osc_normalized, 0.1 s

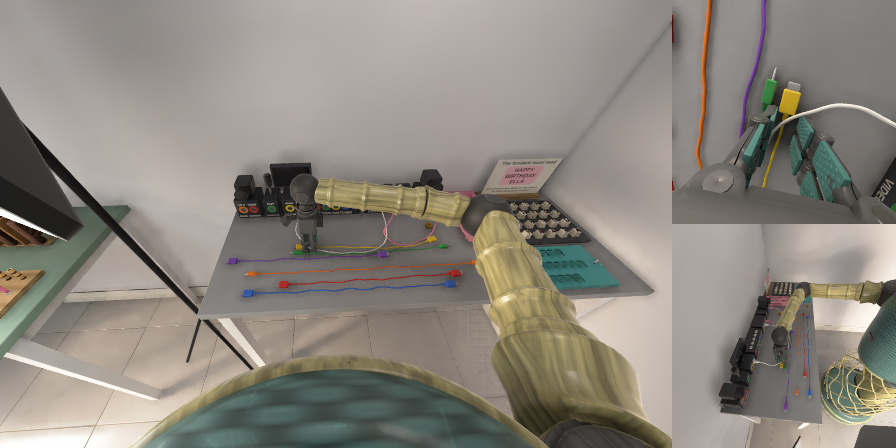R 664 63 24, -1 3 -100, 100 -3 -1, 28. Base. Camera 132 -4 644, 71 -3 -71, -5 -100 0

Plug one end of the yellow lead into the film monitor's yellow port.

[-0.002, 0.010, 0.000, 0.000, 0.000, 0.000, 0.50, 0.000, 0.000, 0.000]
